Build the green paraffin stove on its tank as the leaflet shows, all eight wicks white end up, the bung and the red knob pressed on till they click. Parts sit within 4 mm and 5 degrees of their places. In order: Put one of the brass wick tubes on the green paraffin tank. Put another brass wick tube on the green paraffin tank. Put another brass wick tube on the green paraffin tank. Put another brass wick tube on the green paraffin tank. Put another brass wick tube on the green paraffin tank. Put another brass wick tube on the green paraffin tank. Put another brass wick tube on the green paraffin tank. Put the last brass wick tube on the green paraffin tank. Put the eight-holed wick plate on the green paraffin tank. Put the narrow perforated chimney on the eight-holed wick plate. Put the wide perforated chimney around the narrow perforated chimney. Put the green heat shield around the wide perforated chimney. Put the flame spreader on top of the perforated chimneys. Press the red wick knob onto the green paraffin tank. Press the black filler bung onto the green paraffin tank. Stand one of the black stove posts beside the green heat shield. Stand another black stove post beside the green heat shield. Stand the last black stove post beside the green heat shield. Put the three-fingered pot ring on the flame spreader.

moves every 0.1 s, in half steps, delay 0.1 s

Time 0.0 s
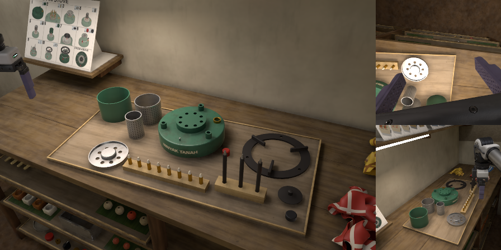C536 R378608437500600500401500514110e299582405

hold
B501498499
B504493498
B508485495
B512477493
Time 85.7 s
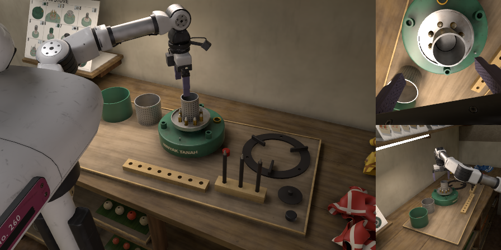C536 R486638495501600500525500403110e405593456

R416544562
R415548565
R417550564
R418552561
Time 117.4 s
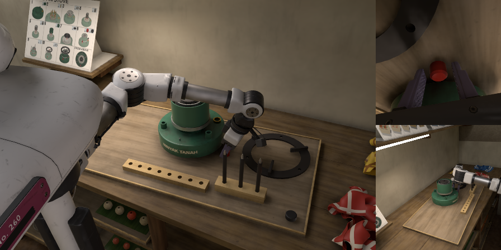C536 R523688464470594517449500414033e451616456

R500500500500500500467
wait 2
R500496500
R500492500
R500480500
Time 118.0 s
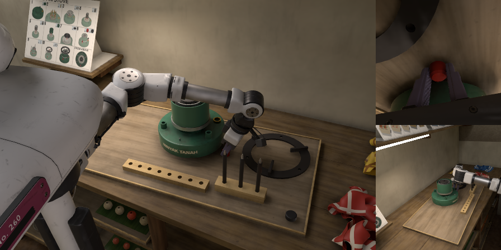C536 R523687464470594517449500414025e451616456

R500468500
R500458500500504500500
R497454499500512500500
R491450496500522500500
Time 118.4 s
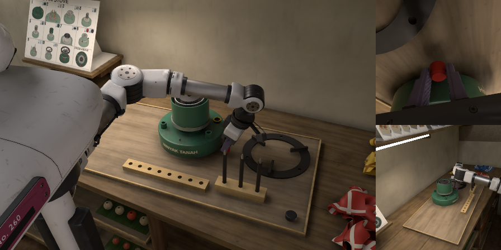C536 R523680464471594518447500415025e450612456

R483448491500530500500
R475450485500536500500
R468454481500540500500
R461460481498540501500
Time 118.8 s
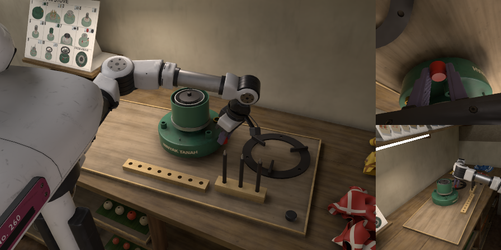C536 R519670461476594525429501429025e442604457

R457466481498540501500
R452474484498540501500
R448478486498540501500
R445482493498540501500
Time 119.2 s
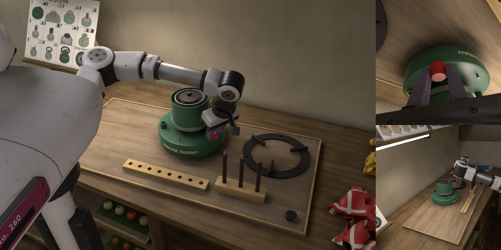C536 R509663458484594531412500453025e428598458

R444486500500540500500
R443488510500540500500e414500503
R445490516498540501500
R446494522498540501500
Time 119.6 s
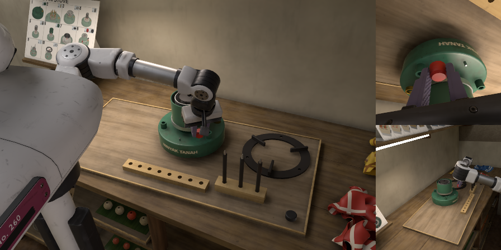C536 R498660458494594534402500481025e411598459

R451500526500540500500
R456506528500538500500
R462510526500538500500
R474516522500534500500
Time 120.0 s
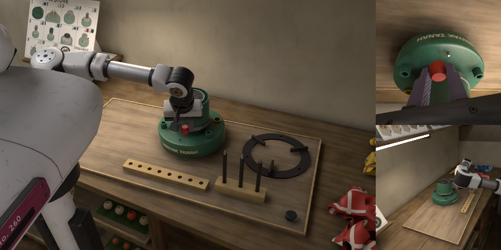C536 R489660463502594534400500506025e398599458

R483522514500528500500
R491526508498518501500
R496528505
R500524500
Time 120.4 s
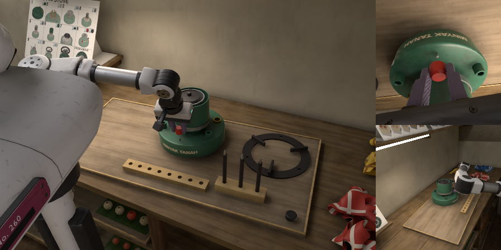C536 R484665467509594533404500527025e389604457

R502514499
R500506500
hold
hold
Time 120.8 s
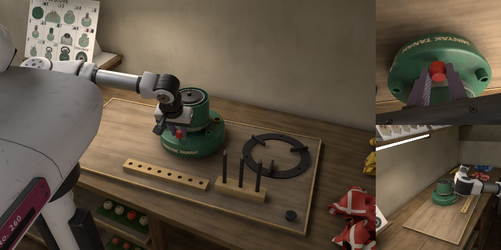C536 R484668467509594533404500527025e389605457

hold
R500502500
R501508502
R501516502
R500520500
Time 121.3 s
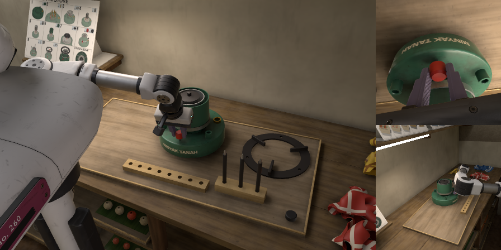C536 R484670467509594533404500527025e389606458

R499520498
R500518500
R500516500
R500516500
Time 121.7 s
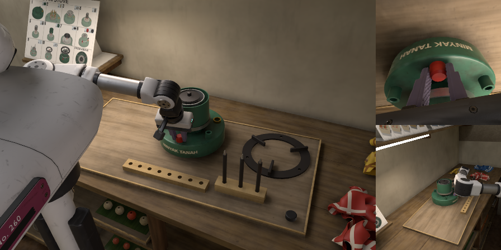C536 R484673467509594533404500527025e390607458

R500518500
R500520500
R500520500497502499500
hold
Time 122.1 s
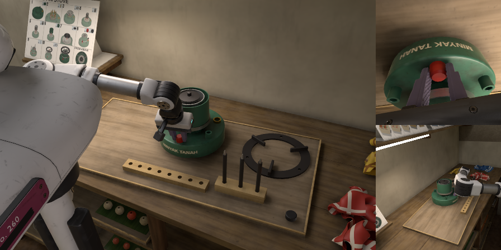C536 R484673467510594534404500527025e389608458

hold
R500512500
R500506500
R500500500
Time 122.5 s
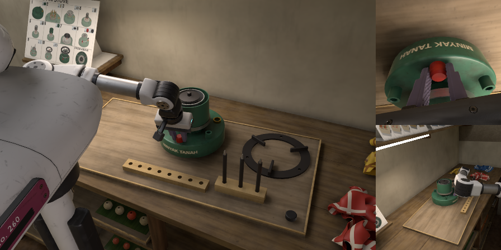C536 R484673467510594534404500527025e389608458

R500498500
R500496500
hold
hold
R500496500500500500521
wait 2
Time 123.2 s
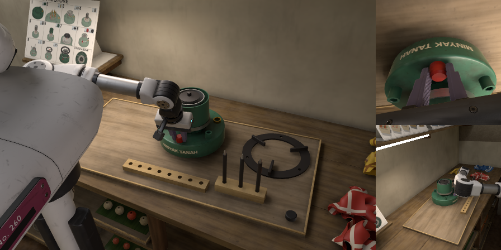C536 R484673467510594533404500527025e389608458

hold
hold
hold
hold
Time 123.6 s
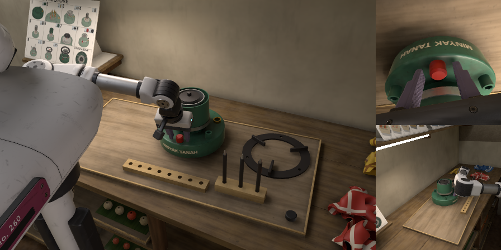C536 R484672467510594533404500527046e389607458

hold
R500496500
R500486500
R500476500
R500468500
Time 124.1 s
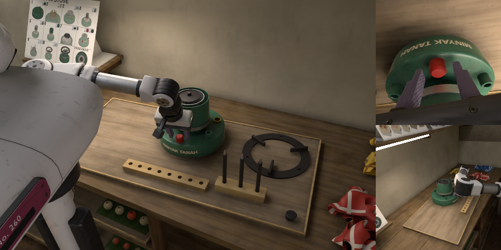C536 R484670467510594533404500527046e389606457

R501468486e501488497
R501470458e508486498
R505480428e516482500
R509492404500502500500e532482503
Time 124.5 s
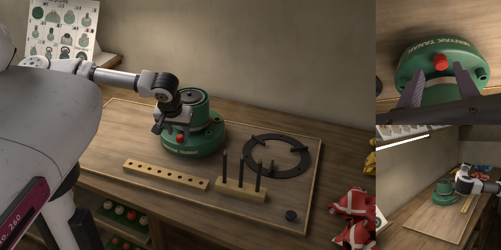C536 R485664459510594533404500527046e390603457

R515502390500504500500
R523508388500504500500
R530510388498504501500
R536510391498504501500
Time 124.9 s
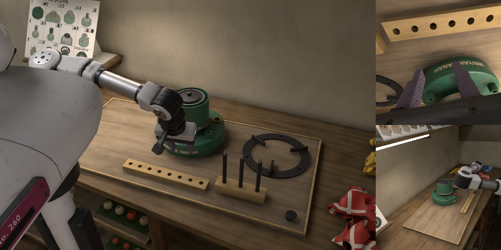C536 R489665436511594533405500530046e403599459

R547510397500504500500e616494505
R557512402500504500500e631528507
R567514408498504501500e637532497
R578514415498504501500e635518482
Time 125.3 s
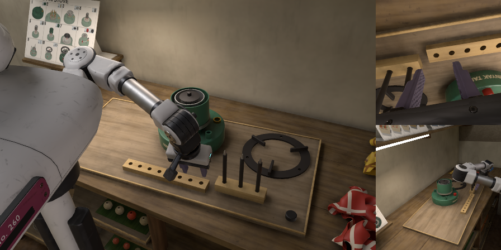C536 R498667417511594533405500532046e422600459

R586512425500504500500e629506467
R594512434500504500500
R601512446500504500500
R607510457499506498500
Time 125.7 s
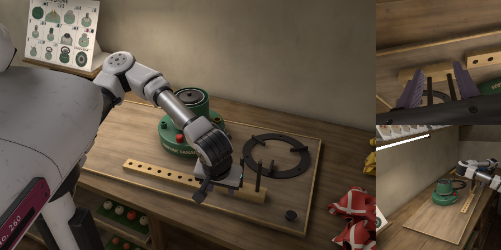C536 R519670401511594532406499535046e455603451

R610510466
R612512477501504497500
R614514485502504499500
R614514494500506500500
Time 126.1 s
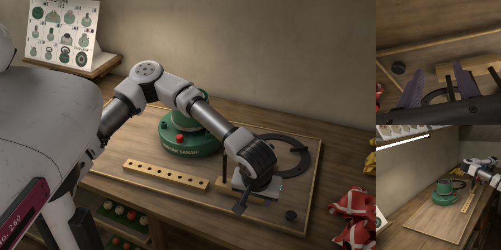C536 R543672395512594532407500538046e472606441

R603518498
R584526502
R556530505501502497500
R526530506
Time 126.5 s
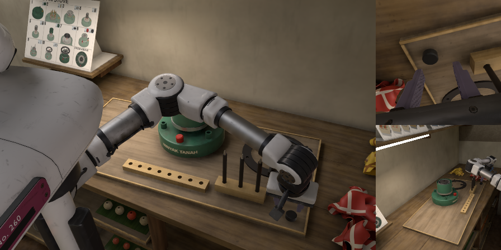C536 R560677394513594531408499539046e482611432

R506524503
R501512502
hold
R499502503
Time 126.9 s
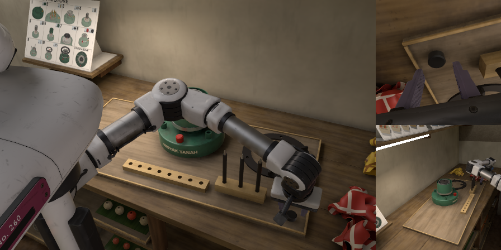C536 R561680395514594531408500540046e483613432

hold
hold
hold
R501508497
R501518497
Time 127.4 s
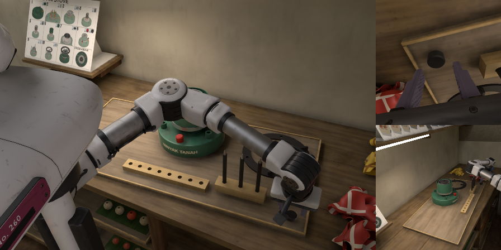C536 R561681395514594531408500540046e483613432

R501530497
R500534500
R500526500
R500512500
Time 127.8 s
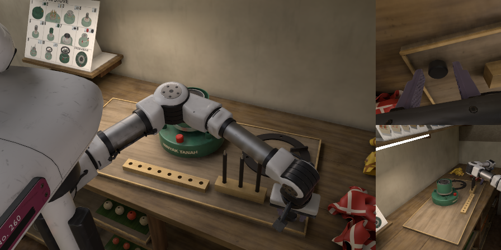C536 R561687395514594531408500540046e483616432

R500504500
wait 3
R500500500500500500460
R500500500500500500460
R500500500500500500460
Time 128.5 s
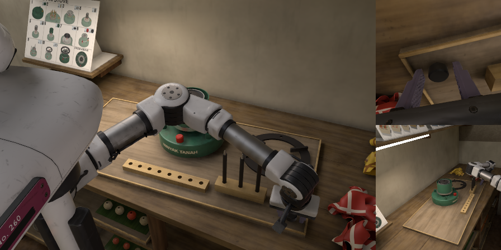C536 R561687394514594531408500540046e484617432

R500500500500500500460
R500500500500500500470
hold
R500496500
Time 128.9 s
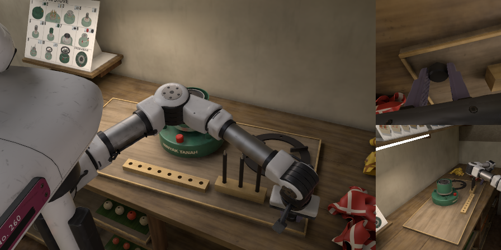C536 R561687394514594531408500540028e484617432

R500492500
R500480500
R500468500
R500454504500496500500
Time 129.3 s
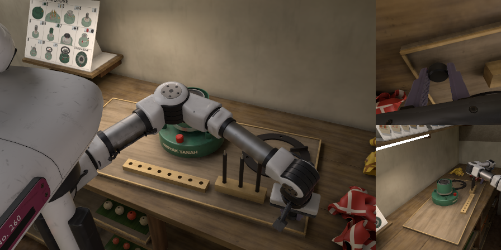C536 R561683394514594531408500540028e483615432

R500442512500490500500
R495436528500482500500e490476506
R495438547500472500500
R490450563500466500500
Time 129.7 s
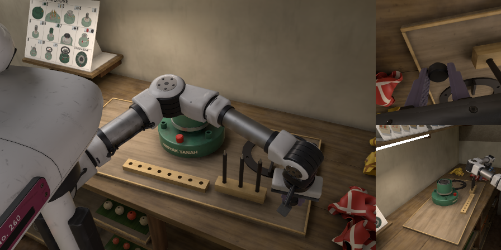C536 R560671400510594532404500528028e481610433

R487462574501462502500
R484474581501460502500
R481482583502460499500
R479488584502460499500
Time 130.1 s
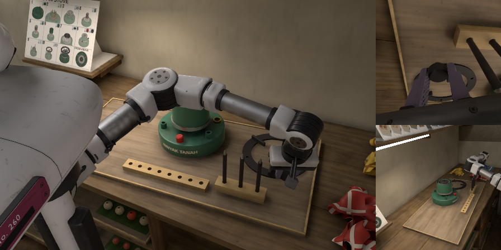C536 R557665416500594534400500500028e476607437

R476492583500460500500
R475496581500458500500
R473498581500460500500
R470498580503460501500
